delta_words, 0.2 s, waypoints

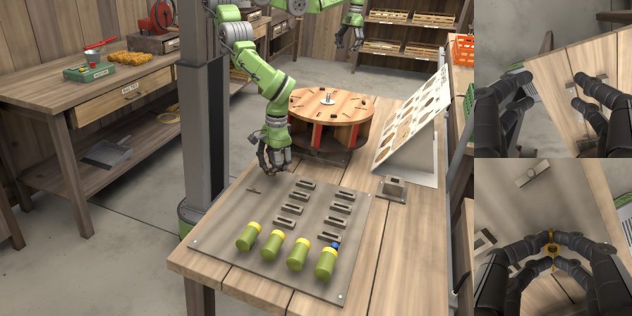R 113 571 889, 0 100 0, -57 0 82, 0, tips 18 -9 144, 18 6 143, -18 7 144, -18 -7 143. L 524 407 1706, -9 99 -10, 70 0 -72, 50, tips 18 33 147, 18 -33 147, -18 -33 146, -18 33 147. Base. Camera 1414, 1 52 86, 100 -1 0

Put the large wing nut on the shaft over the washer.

R right 4 up 26 away 2 ccw 5t500500500i500500500m500500500r500500500 L right 0 tipaway 0 open 1t500500500m500500500r500500500 B500500500
